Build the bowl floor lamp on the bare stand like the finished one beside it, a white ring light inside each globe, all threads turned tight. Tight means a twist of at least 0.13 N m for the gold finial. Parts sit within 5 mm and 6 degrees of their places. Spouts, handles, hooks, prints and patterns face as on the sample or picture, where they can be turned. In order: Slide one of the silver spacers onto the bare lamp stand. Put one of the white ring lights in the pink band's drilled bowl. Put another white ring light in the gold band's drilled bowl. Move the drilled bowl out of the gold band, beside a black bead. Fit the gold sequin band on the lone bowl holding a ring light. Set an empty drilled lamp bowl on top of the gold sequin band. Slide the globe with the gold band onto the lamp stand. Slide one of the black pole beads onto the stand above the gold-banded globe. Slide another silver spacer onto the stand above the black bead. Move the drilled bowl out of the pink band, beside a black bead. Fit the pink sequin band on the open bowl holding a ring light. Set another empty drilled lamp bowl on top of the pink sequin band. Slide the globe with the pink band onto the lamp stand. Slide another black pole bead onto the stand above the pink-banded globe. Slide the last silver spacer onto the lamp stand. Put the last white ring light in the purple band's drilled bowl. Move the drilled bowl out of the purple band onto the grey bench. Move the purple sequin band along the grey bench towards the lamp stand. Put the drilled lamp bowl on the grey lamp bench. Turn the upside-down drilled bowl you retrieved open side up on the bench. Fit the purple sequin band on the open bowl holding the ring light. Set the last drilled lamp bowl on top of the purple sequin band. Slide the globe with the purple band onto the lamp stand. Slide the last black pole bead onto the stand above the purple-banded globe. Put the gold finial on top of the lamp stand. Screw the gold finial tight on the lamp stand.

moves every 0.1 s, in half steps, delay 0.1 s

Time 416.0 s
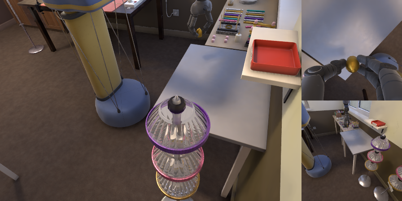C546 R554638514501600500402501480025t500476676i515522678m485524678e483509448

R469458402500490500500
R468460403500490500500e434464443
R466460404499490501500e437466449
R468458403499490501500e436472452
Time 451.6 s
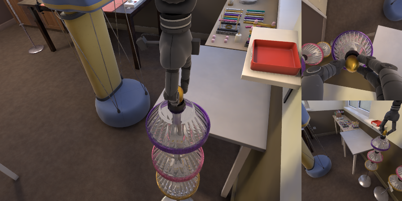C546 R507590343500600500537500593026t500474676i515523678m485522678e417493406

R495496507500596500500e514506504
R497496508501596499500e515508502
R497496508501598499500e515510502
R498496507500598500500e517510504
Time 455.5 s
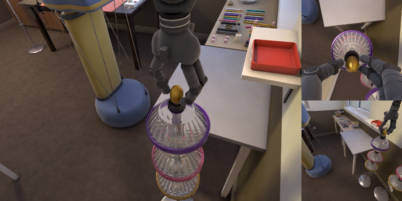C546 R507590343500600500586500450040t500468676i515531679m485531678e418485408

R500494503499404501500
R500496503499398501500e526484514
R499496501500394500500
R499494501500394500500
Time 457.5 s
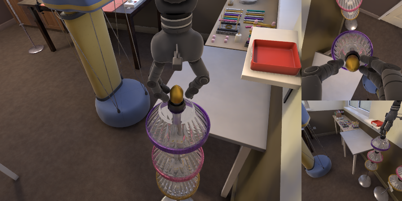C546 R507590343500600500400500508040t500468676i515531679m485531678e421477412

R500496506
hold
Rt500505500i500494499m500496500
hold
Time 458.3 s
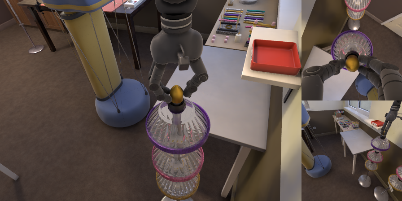C546 R507590343500600501400500496031t500473677i515526678m485527678e421478411

Ri500501500m500496501
hold
Rt500502500i500499500m500499500
Rt500507498i500495498m500497498
Rt500509497i500493498m500495497
hold
R498496504499508499500t500509497i500493498m500493498
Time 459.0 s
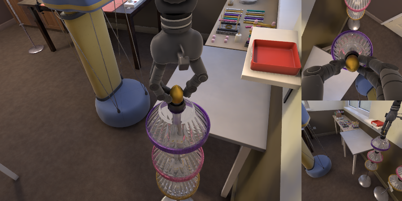C546 R507590343500600501400500496027t500474676i515525678m485523678e421478411

R498496504499528499500t500511497i500491498m500492498e506528492
R497496503500554500500
R499496501500580500500
R500496503500598500500t500513495i500490497m500491497
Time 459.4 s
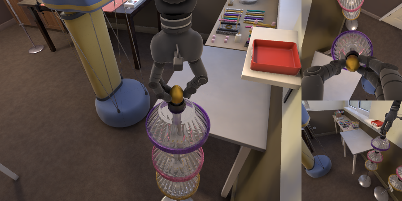C546 R507590343500600500401500517026t500474676i515524678m485522677e419481410

R497496503500604500500t500514495i500488497m500489497
R497496503500604500500t500515494i500488496
R496496504500604500500i500488496
R496496504501604499500e512532495
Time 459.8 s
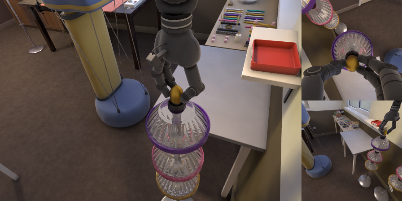C546 R507590343500600500439500579026t500475676i515524678m485522677e418487408

R496496504501602499500t500516494
R497496505500602500500
R495496507500600500500
R495496507500596500500e516520500
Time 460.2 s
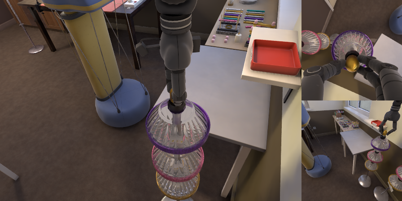C546 R507590343500600500510500599026t500475676i515523678m485522678e417492406

R495496507500596500500e515512502
R497496508500594500500e517508504
R497496508501596499500e518510503
R497496508501594499500e515510502
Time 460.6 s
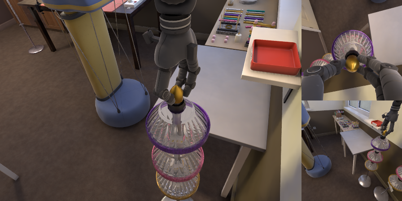C546 R507590343500600499573500569025t500475676i515523678m485522678e416493406

R497496508500592500500e518510503
R498496510500580500500e517504504
R499496508500562500500e521492508
R499496508500538500500
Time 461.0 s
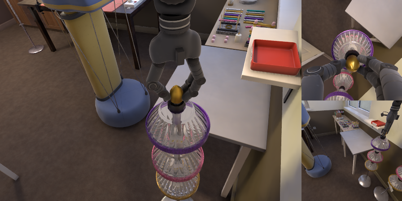C546 R506590343500600500600500510025t500475676i515523677m485523678e416493406

R500496506i500490497m500487496
hold
hold
Rt500509498i500495499m500493498
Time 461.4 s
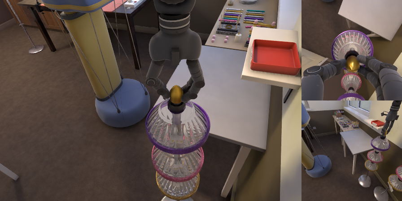C546 R506590343500600500600500495025t500475676i515522677m485524678e417491406

Rt500501500i500499500m500499500
Rt500499500i500501500m500501500
Rt500498500i500503500m500503500
Rt500497500i500504500m500504500
Rt500493500i500510500m500508500
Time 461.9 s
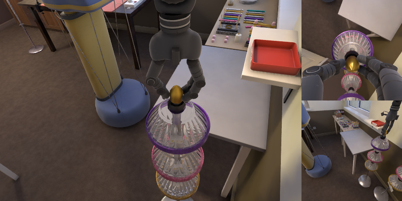C546 R506590343500600500600500494030t500472677i515523678m485526678e417491406

Rt500483500i500518500m500515500
Rt500488500i500515500m500512500
Ri500509500
hold
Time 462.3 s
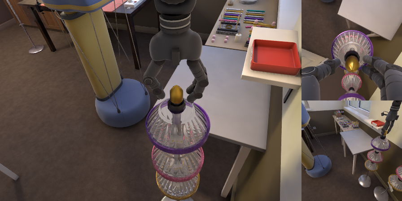C546 R507590343500600500600500493058t500459677i515539678m485539678e417491406

R498492504e518500505
R498482504e518492508
R500466506e519480513
R498448507e520472514
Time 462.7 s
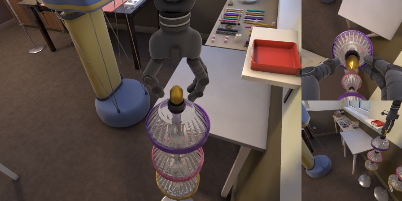C546 R506588343500600500600500493059t500458677i515540678m485540678e417489407

R494440511e512474511
R489446521e498476507
R478462533e477470504
R467476550e452472497
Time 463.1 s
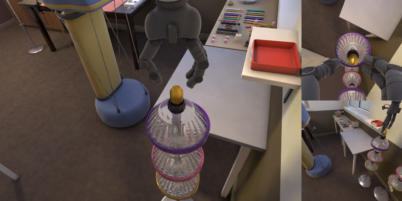C546 R505578346500600499600500493059t500458677i515540678m485540678e415482408

R455486567e431484489
R447492576e423496485
R448492578e424502487
R453492574e434506489
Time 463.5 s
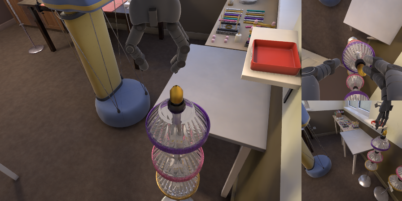C546 R495576359500600499600500493060t500458677i515540678m485540678e399476406

R464492559503500500500e454504493
R475496541e475498498
R487496525e491494502
hold
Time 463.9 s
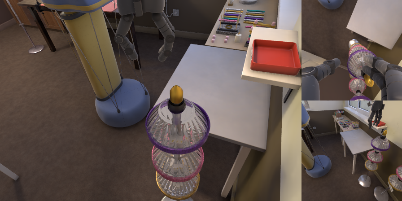C546 R489575370500600499600500493060t500458677i515540678m485540678e386475405

hold
hold
hold
hold
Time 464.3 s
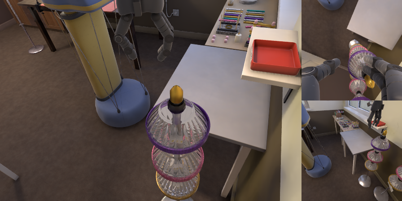C546 R488575370500600500600500493060t500458677i515540678m485540678e385474405

hold
R498494504
hold
hold
hold
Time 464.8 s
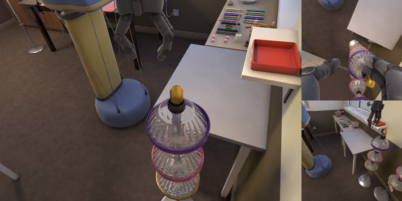C546 R488575370500600500600500493060t500458677i515540678m485540678e385474405

hold
hold
hold
hold
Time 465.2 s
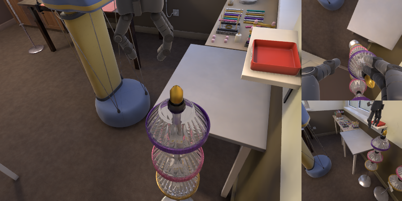C546 R488575370500600500600500493060t500458677i515540678m485540678e385474405

hold
hold
hold
hold
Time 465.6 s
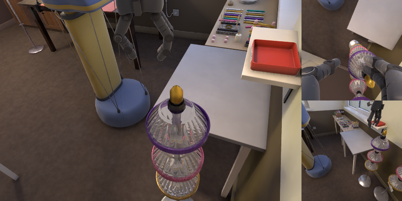C546 R488575370500600500600500493060t500458677i515540678m485540678e385474405

done
